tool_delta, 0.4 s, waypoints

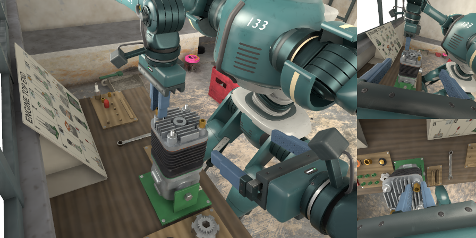R -20 367 485, -2 100 1, -55 -3 84, 21. L 131 294 298, -44 26 86, 89 0 46, 110. Base. Camera 1366, 4 63 78, 100 -6 0

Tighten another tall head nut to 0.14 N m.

R500500500500500423500 L500500500500500500500 B500500500
